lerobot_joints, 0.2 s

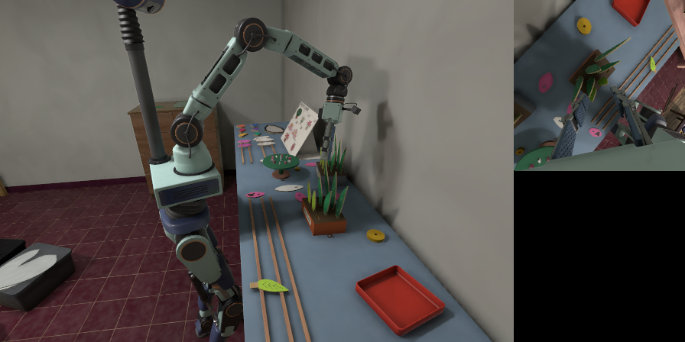R joints 16 34 7 86 -19 75 -134, 493 -163 1082, -27 -20 -94, -71 -62 34, 53. Torso joints 435. Base. Camera -93 -897 1460, 34 83 -43, 92 -40 -4
{"j1.pos": 16.0, "j2.pos": 34.2, "j3.pos": 7.0, "j4.pos": 85.7, "j5.pos": -18.6, "j6.pos": 75.3, "j7.pos": -133.8, "grip.pos": 38, "t1.pos": 435.4, "forward.pos": 0.0, "left.pos": 0.0, "turn_left.pos": 0.0}

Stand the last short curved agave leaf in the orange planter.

{"j1.pos": 19.9, "j2.pos": 31.8, "j3.pos": 3.0, "j4.pos": 91.1, "j5.pos": -13.6, "j6.pos": 73.8, "j7.pos": -122.5, "grip.pos": 38, "t1.pos": 435.4, "forward.pos": 0.0, "left.pos": 0.1, "turn_left.pos": 0.0}
